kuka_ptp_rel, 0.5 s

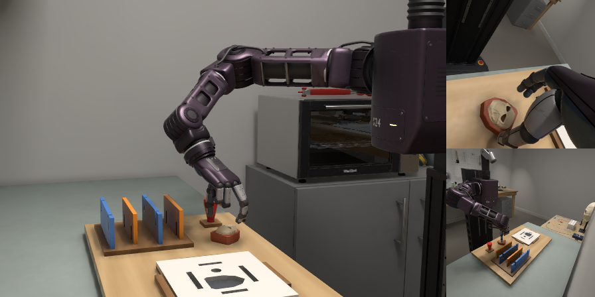R joints 95 38 -120 95 134 -61 -97, 411 -96 77, 0 0 -100, -66 75 0, 62, tips 13 3 105, 20 77 106, 5 77 105, -8 34 55, -18 33 50. Torso joints 634. Base. Camera 637 905 356, -21 -97 -14, -98 22 0

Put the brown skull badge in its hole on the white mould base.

PTP_REL {A1 -1.15, A2 -0.23, A3 0.07, A4 -0.66, A5 -0.47, A6 0.42, A7 -0.47}
GRIP(63.7)
